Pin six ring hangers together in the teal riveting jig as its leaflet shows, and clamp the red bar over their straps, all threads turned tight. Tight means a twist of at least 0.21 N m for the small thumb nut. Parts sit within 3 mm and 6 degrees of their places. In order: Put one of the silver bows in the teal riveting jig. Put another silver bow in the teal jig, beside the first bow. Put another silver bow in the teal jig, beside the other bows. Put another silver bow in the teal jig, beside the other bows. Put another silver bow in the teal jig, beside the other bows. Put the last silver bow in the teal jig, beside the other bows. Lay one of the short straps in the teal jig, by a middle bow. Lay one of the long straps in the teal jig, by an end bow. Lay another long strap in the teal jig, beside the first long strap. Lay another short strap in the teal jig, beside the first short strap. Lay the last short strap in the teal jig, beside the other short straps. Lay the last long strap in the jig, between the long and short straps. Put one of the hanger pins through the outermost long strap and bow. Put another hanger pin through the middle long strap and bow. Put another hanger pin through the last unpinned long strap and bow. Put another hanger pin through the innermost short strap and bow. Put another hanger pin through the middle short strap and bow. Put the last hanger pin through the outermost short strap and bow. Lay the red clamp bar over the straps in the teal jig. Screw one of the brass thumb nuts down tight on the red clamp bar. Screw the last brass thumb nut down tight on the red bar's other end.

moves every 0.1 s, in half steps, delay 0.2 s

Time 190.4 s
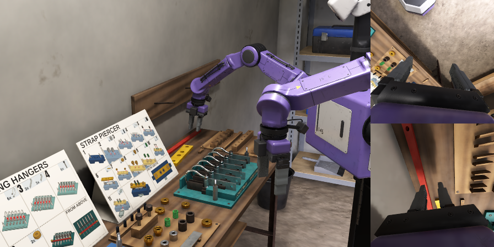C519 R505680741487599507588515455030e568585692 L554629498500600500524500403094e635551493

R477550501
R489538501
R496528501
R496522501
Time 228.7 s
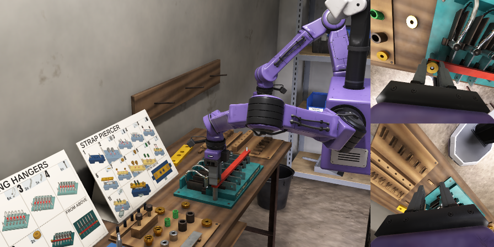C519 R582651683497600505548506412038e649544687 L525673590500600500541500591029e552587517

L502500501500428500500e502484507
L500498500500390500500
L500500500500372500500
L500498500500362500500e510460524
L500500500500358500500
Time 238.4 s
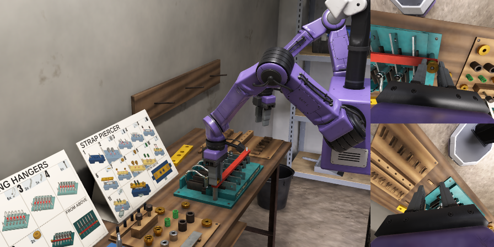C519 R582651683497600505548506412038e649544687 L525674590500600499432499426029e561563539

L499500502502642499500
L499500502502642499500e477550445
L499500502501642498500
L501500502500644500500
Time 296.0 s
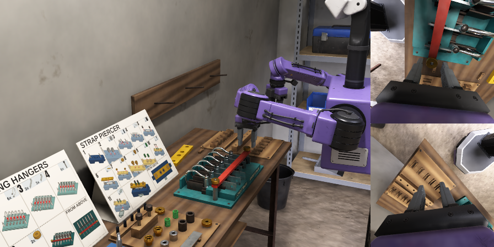C519 R602651716497600505548506412038e682621727 L563665665500600500410500544047e555600582

L500416500e509458498
L502430501
L502450501
L500466500
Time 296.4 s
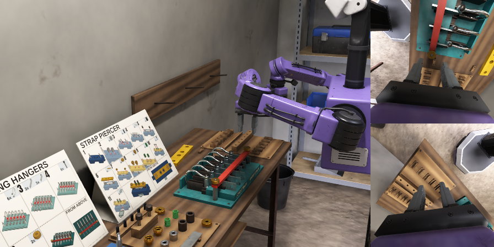C519 R602651716497600505548506412038e682621727 L563651665500600500410500544047e556593581

L500482500
hold
L500498500
hold
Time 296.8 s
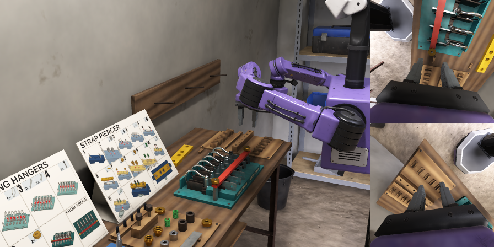C519 R602651716497600505548506412038e682621727 L563647665500600500410500544047e557590581

hold
hold
hold
hold
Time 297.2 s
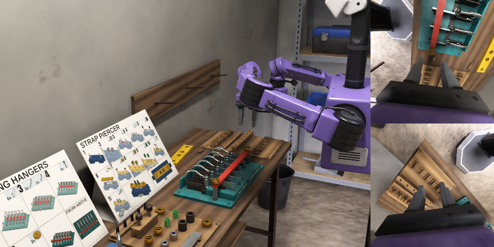C519 R602651716497600505548506412038e682621727 L563647665500600500410500544047e557590581

hold
hold
hold
hold
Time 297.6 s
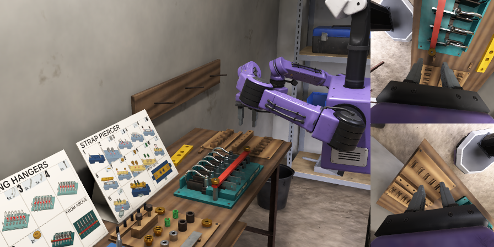C519 R602651716497600505548506412038e682621727 L563647665500600500410500544047e557590581

done
